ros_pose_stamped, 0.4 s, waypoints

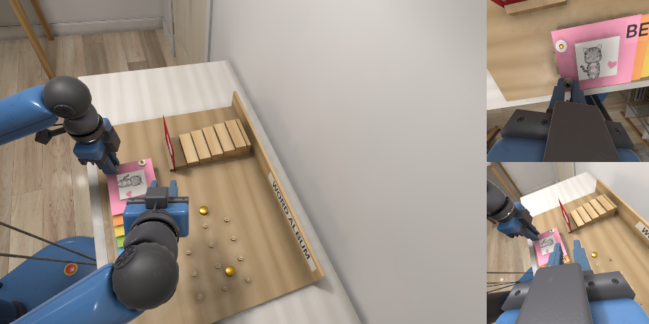R 460 -8 192, 21 80 -56, 97 -25 0, 24. L 356 160 64, 10 -4 -99, -34 -94 0, 16. Base. Camera 444 -284 692, 30 49 -82, 93 -34 14
right_pose: {position: {x: 0.4598, y: -0.0077, z: 0.1917}, orientation: {x: -0.700, y: -0.540, z: -0.370, w: 0.286}}
right_gripper: {position: 0.0238}
left_pose: {position: {x: 0.3565, y: 0.1604, z: 0.0642}, orientation: {x: 0.983, y: -0.175, z: 0.053, w: 0.010}}
left_gripper: {position: 0.0158}
base: {forward: 0.0000, left: 0.0000, turn_left: 0.000}

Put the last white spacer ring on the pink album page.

right_pose: {position: {x: 0.4858, y: 0.0530, z: 0.1436}, orientation: {x: -0.627, y: -0.557, z: -0.402, w: 0.367}}
left_pose: {position: {x: 0.3567, y: 0.1604, z: 0.0647}, orientation: {x: 0.983, y: -0.174, z: 0.053, w: 0.010}}
left_gripper: {position: 0.0311}
base: {forward: 0.0001, left: -0.0001, turn_left: 0.000}
